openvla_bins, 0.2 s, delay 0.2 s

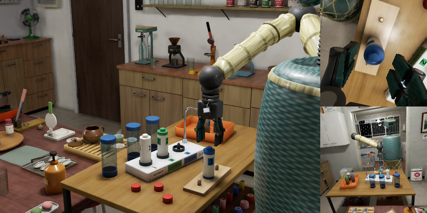R 184 119 1481, 2 96 29, -83 -15 53, 61. Base. Camera 1616, -1 -96 -29

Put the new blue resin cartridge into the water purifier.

128 132 129 128 128 128 139 128 128 128
